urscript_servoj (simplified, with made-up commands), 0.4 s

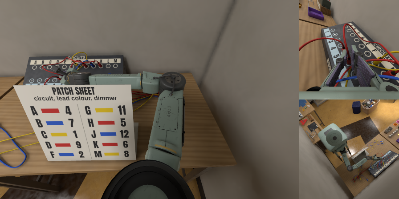R joints 22 92 -90 109 -151 38 41, 767 446 947, 58 76 -28, 78 -43 45, 10. Torso joints 582. Base. Head -2 47. Camera 235 -3 1312, 68 -2 -73, -3 -100 0
servoj([0.3782, 1.6111, -1.5630, 1.9046, -2.6424, 0.6589, 0.7127])
rq_move(234)
set_torso([0.582])
set_base([0.000, 0.000, 0.0000])
set_head([-0.0340, 0.8202])

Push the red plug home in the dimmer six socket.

servoj([0.3779, 1.6169, -1.5628, 1.9036, -2.6251, 0.6644, 0.7131])
rq_move(196)
